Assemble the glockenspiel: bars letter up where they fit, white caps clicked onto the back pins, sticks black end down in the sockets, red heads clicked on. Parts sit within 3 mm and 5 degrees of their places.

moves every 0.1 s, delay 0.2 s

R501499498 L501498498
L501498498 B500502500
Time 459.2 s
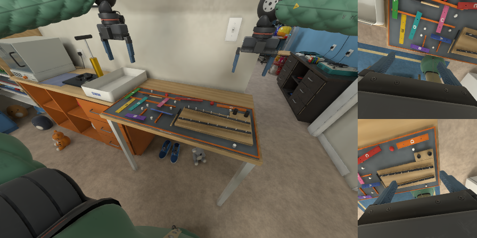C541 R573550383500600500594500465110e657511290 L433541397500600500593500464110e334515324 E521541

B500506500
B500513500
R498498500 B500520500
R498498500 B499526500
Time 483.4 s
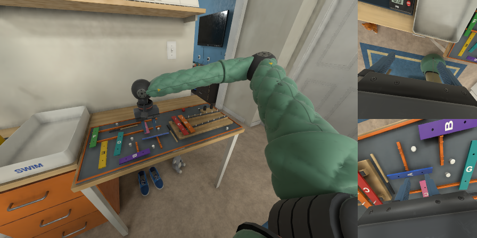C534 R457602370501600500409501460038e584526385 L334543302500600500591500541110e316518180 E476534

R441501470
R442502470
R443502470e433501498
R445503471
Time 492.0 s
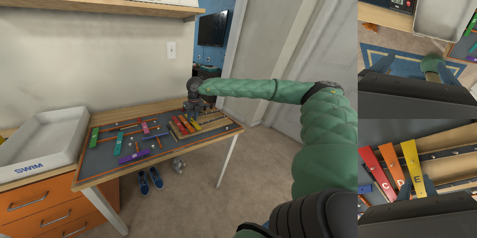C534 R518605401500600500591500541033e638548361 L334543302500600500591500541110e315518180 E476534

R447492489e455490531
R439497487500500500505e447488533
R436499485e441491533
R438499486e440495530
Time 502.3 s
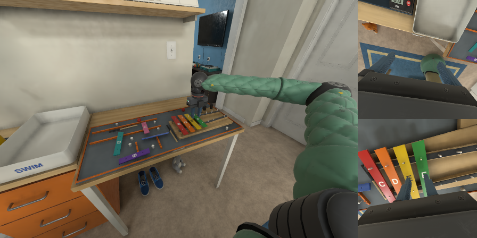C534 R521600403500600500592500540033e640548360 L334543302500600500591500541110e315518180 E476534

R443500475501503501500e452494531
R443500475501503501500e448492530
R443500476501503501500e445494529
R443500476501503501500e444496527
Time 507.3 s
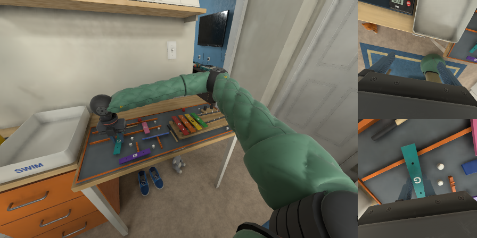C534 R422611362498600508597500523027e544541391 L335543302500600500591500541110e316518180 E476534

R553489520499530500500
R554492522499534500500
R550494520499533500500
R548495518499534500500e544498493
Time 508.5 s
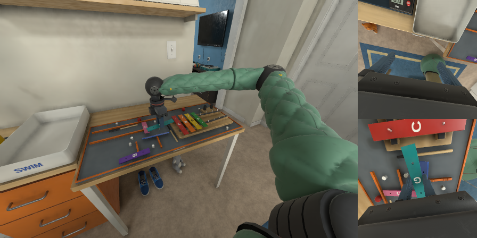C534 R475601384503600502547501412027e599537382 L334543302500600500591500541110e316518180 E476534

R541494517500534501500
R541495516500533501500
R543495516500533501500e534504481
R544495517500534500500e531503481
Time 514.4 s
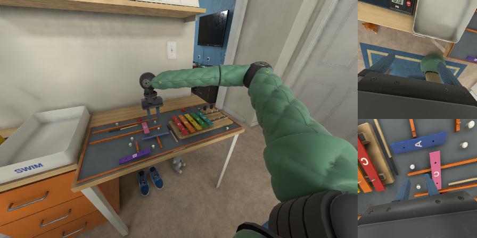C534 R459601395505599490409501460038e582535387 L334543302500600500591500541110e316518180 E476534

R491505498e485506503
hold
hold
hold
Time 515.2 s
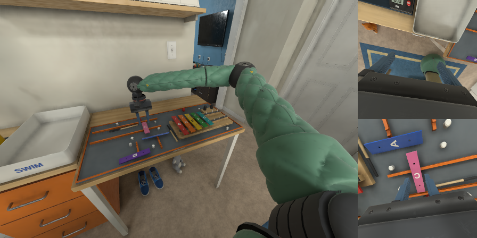C534 R447605393505599489409500460038e570535389 L334543301500600500591500541110e316518180 E476534

R502498500
hold
hold
R501508500
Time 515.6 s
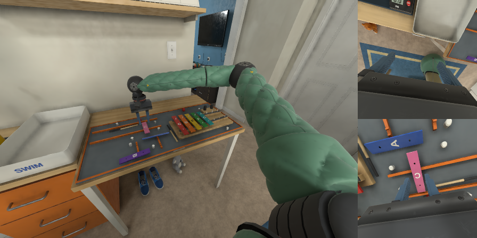C534 R448605393505599489409500460038e570536389 L334543301500600500591500541110e316518180 E476534

R501516500
R501517499499501500500
R501513499
R501510499
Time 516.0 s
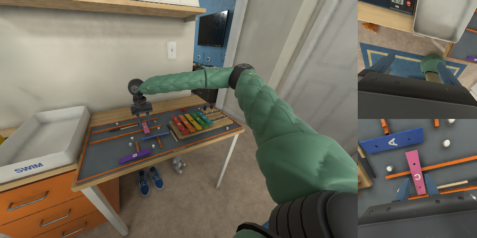C534 R448609393506599489409500460038e570537390 L334543302500600500591500541110e316518180 E476534

R501506500
R501502500
hold
R502499499500500500462
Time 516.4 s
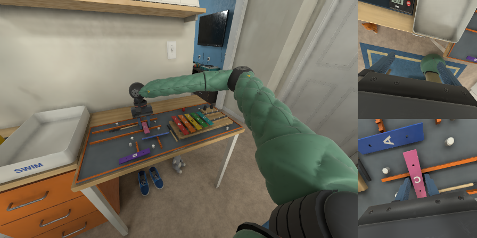C534 R448613393505599488408500460038e570540390 L334543301500600500591500541110e316518180 E476534

hold
hold
hold
hold
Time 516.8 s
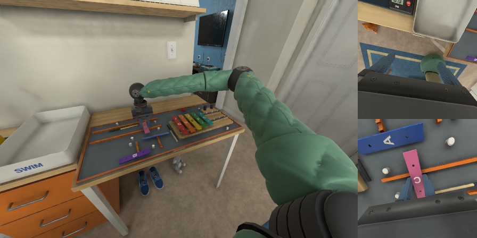C534 R448613393505599488408500460027e570540390 L334543301500600500591500541110e316518180 E476534

hold
R501495500
R501490500
R501483499
R503479500
R513474502501500501500
R527473506e522490495
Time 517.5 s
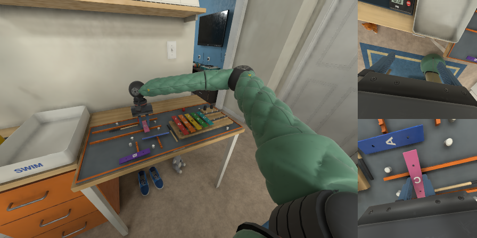C534 R448610393506599488408500460027e570539390 L334543301500600500591500541110e316518180 E476534

R545479511e537493492
R558487514501500500500e548500489
R566494515502499501500e556504485
R565497515e554506483
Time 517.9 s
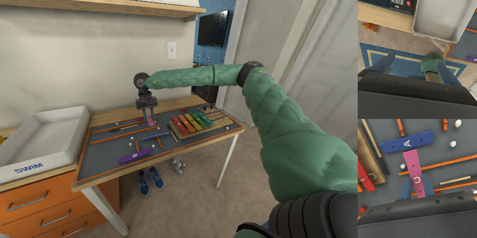C534 R458601396505599489408500460027e581534387 L335543301500600500591500541110e316518180 E476534

R567498516502500500500e556508480
R566499516502500500500e553508478
R566498516502500501500
R564498516502500501500
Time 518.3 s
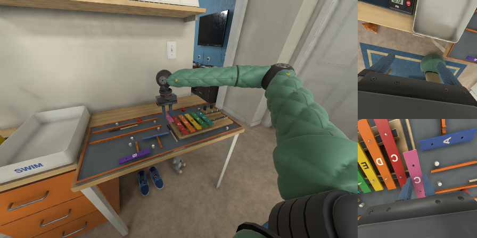C534 R485599402503600492408500460027e606536379 L334543301500600500591500541110e316518180 E476534

R565498516502500500500
R566499516502500500500e544511471
R566499516502500501500e542510469
R565498515502500501500e538510469
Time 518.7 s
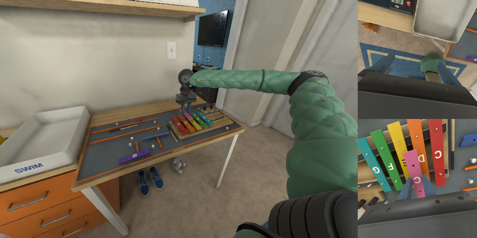C534 R512599409502600495409500460027e629541367 L334543302500600500591500541110e315518180 E476534

R565498515502500500500e534511470
R565498516502500500500e533513469
R564499516502499501500e529511470
R561501514
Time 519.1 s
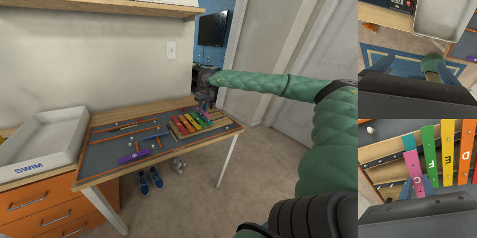C534 R539599416501600497409500460027e647545353 L334543302500600500591500541110e315518180 E476534

R549504511501500500500
R535508507
R518505504
hold
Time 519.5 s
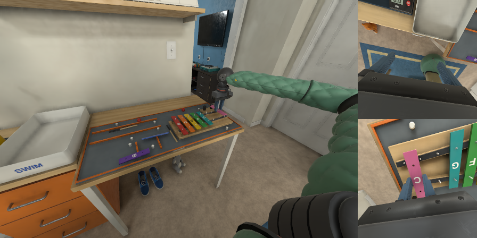C534 R563600423499600499409499459027e659550340 L334543302500600500591500541110e315518180 E476534

R499498499501500500500
hold
hold
hold
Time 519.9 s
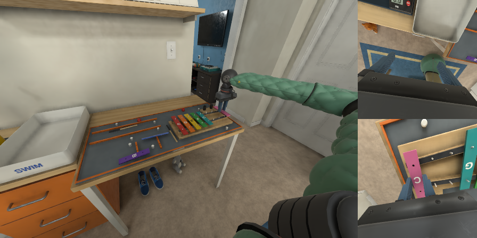C534 R568602424500600500409500459027e661551338 L334543302500600500591500541110e315518180 E476534

hold
R499498499
R498498499
hold
hold
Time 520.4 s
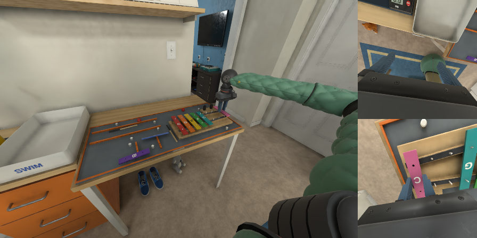C534 R568602424500600500409500459027e661551338 L334543302500600500591500541110e315518180 E476534

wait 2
R500500499
R500501499
R500503499500501500500
R500504499
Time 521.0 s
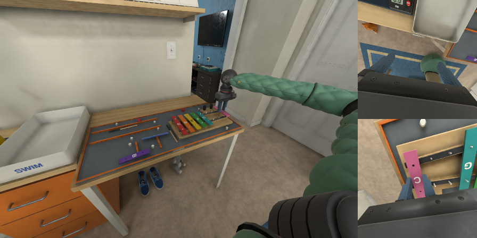C534 R567602424500600500409500459027e661551338 L334543302500600500591500541110e315518180 E476534

R501504499
R500504499
R500504499
R500504499
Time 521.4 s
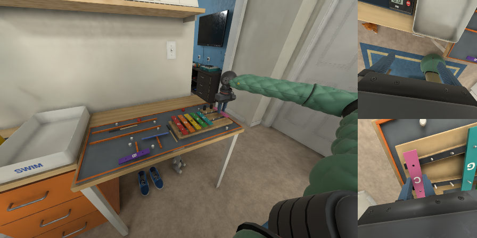C534 R568604424500600500408500460027e661552338 L334543302500600500591500541110e315518180 E476534

R500504499
R500503499
hold
hold
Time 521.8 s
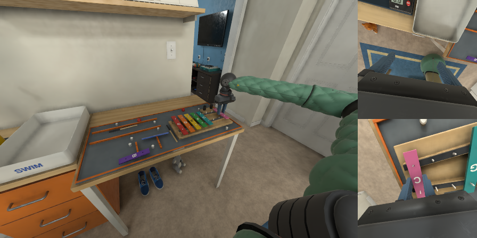C534 R568607424500600500408500460027e661552338 L334543302500600500591500541110e315518180 E476534

R500498499
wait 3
R500498499500500500510
R500499499500500500506
hold
hold
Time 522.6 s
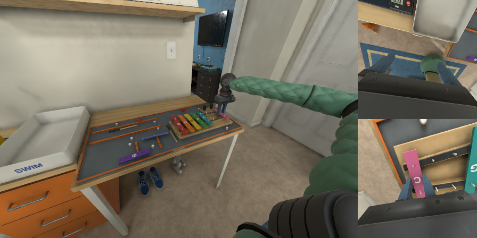C534 R568607424500600500408500460031e661552338 L334543302500600500591500541110e315518180 E476534

R500497499
R500493499
R500489499
R500484499
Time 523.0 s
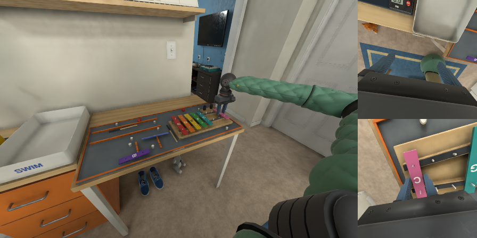C534 R568607424500600500408500460033e661552338 L334543302500600500591500541110e315518180 E476534

R495481497501498500500
R483481491500494500500
R469486485500490500500
R456493479500485500500
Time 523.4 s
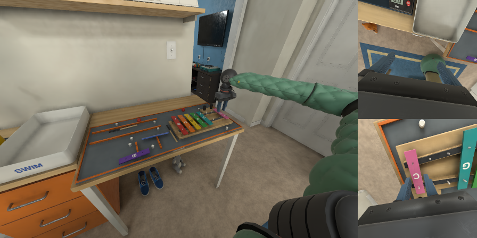C534 R566600423500600500409500458033e660552338 L334543302500600500591500541110e315518180 E476534

R447499474500481500507e477490526
R444501473500478500500e476489527
R442501472500476500500e472490530
R444502472500475500500e469493531
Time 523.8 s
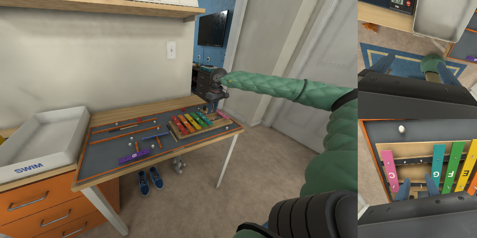C534 R547598414500600500421500438040e655549345 L334543302500600500591500541110e315518180 E476534

R443502472500474500500e466491532
R444502472500473501500e462491532
R444501472500473501500e460492532
R444502473500473500500e456492533
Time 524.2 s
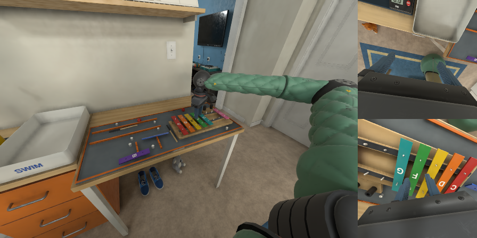C534 R524600403500600500449501414040e643545356 L334543302500600500591500541110e315518180 E476534

R444502473500473500500e452493533
R445503473499473500500e452495531
R445503472499474501500e450496529
R445502473500476501500e446497528
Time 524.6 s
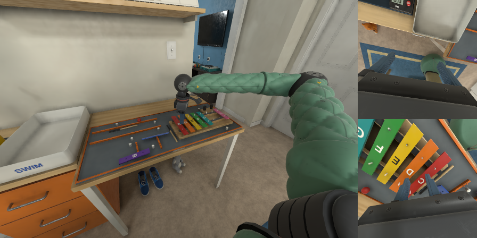C534 R500601391501600500486501401040e627541369 L334543302500600500591500541110e315518180 E476534

R445501473500477501500e444496526
R447502474500480501500e443497523
R454506477500484500500e449500519
R463509482500487500500
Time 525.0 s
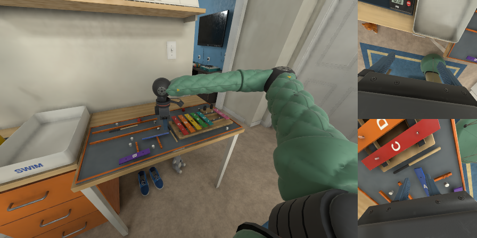C534 R477602380500600500521500402040e605538380 L334543302500600500591500541110e316518180 E476534

R477510488500492501500
R491505495
R499500498500499501500
hold
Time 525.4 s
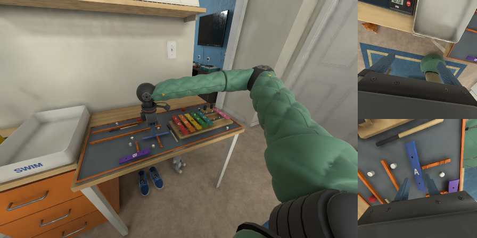C534 R463606373500600500536500407040e589538386 L334543302500600500591500541110e316518180 E476534

hold
hold
hold
R503499501
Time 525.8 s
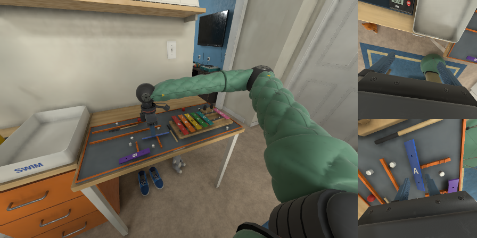C534 R463606373500600500537500407040e588539386 L334543302500600500591500541110e316518180 E476534

hold
hold
R501499499
hold
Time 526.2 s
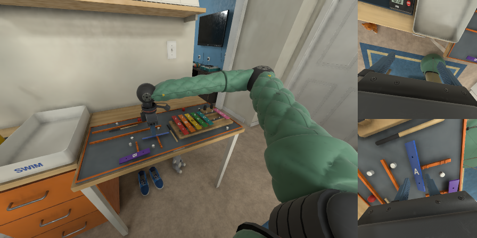C534 R463606374500600500537500407040e589539386 L334543302500600500591500541110e316518180 E476534

R501500499
R501505499
R502512499
R502516500
R501515500
R501512499
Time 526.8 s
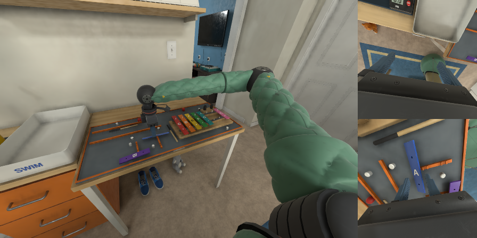C534 R463609374500600500537500407040e589540386 L334543302500600500591500541110e316518180 E476534

R501508499
R500504502
R499501505
R498499507
